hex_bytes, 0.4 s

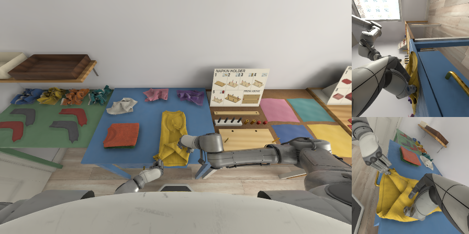R 51 671 249, -3 100 0, -86 -3 51, 14, tips 15 30 134, 16 73 135, 7 47 79, -11 43 71. L -101 720 195, 7 53 84, -98 19 -4, 0, tips 17 -41 134, 18 -57 135, 7 -49 67, -11 -46 61. Base. Head 0 54. Camera 1529, 0 81 59, 100 0 0

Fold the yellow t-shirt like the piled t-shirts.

8768C6A2083F7DC8AAE5C8078447F08057B27F18017FD7E88008007E27FC8047FB800800800FFF800800800800800800800800800800800800800800800800800
